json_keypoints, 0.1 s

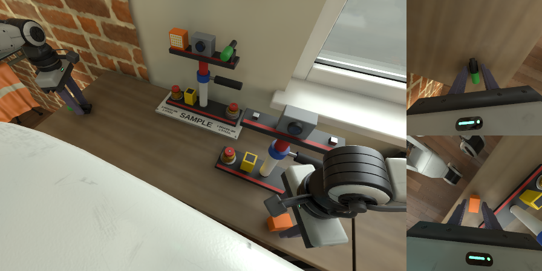R 305 -86 40, 0 0 -100, 84 54 0, 47. L 353 654 30, 0 0 -100, -82 -57 0, 41. Base. Head 28 54. Camera 135 34 514, 52 28 -81, 47 -88 0
{"right": {"points": [305.4, -86.2, 160.5, 277.3, -104.1, 40.5, 333.6, -68.2, 40.5]}, "left": {"points": [352.5, 654.4, 150.3, 327.8, 636.6, 30.3, 378.0, 671.4, 30.3]}, "base": [0.0, 0.0, 0.000], "head": [0.487, 0.943]}

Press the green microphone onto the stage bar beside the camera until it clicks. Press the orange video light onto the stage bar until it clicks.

{"right": {"points": [305.0, -86.4, 149.5, 277.3, -104.2, 29.3, 333.5, -68.2, 29.6]}, "left": {"points": [352.2, 654.3, 138.3, 327.7, 636.6, 18.2, 377.9, 671.4, 18.4]}}
